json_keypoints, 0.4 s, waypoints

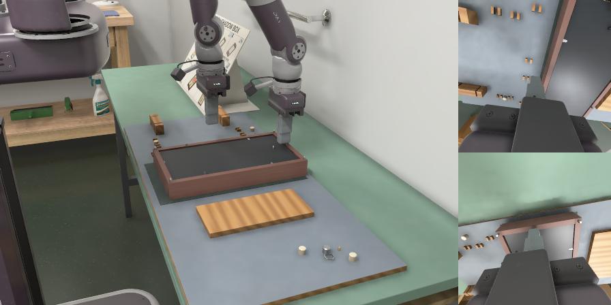R 544 -64 74, 1 1 -100, 1 -100 -1, 0. L 392 48 101, 1 0 -100, 1 -100 0, 0. Base. Camera 83 -976 524, 30 85 -44, 94 -33 0
{"right": {"points": [542.5, -65.2, 194.1, 543.6, -54.4, 74.2, 543.8, -74.4, 74.1]}, "left": {"points": [391.0, 47.8, 221.3, 392.2, 37.9, 101.3, 392.0, 57.9, 101.3]}, "base": [0.0, 0.0, 0.000]}

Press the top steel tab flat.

{"right": {"points": [532.5, -64.3, 186.5, 532.4, -54.6, 66.4, 532.6, -74.6, 66.5]}, "left": {"points": [323.0, 7.6, 214.7, 323.3, -2.7, 94.7, 323.2, 17.3, 94.6]}, "base": [0.1, 0.6, 0.000]}
